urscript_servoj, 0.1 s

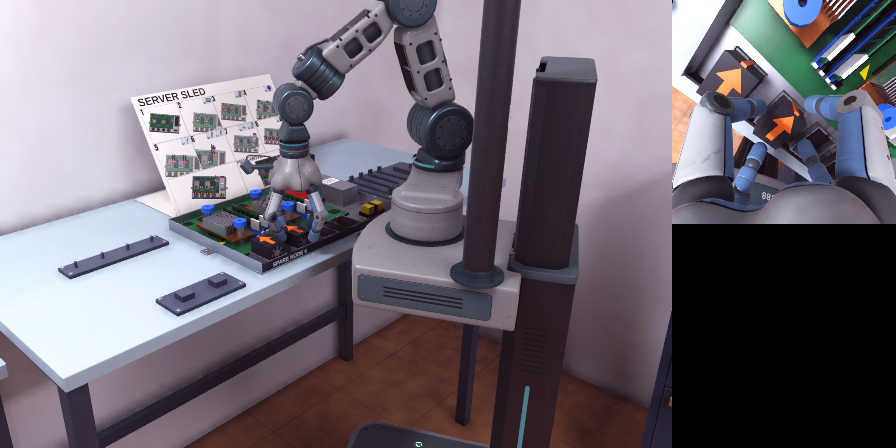R joints 86 -120 11 125 0 44 150, 327 7 47, 0 -1 -100, -43 -90 1, 63, tips 0 -42 157, 47 0 157, 0 40 157, -47 0 157. Torso joints 580. Base. Camera -149 1161 584, 30 -87 -39, -95 -32 0
servoj([1.4996, -2.0976, 0.2004, 2.1841, 0.0038, 0.7645, 2.6127])
rq_move(155)
set_thumb([0.000, -0.042, 0.157])
set_index([0.047, 0.000, 0.157])
set_middle([0.000, 0.040, 0.157])
set_ring([-0.047, 0.000, 0.157])
set_torso([0.580])
set_base([0.000, 0.000, 0.0000])

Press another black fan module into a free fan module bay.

servoj([1.5134, -2.0803, 0.1119, 2.1871, 0.0041, 0.8487, 2.5680])
rq_move(144)
set_thumb([0.000, -0.044, 0.157])
set_index([0.045, 0.000, 0.157])
set_middle([0.000, 0.044, 0.157])
set_ring([-0.045, 0.000, 0.157])
set_base([0.000, 0.000, -0.0003])
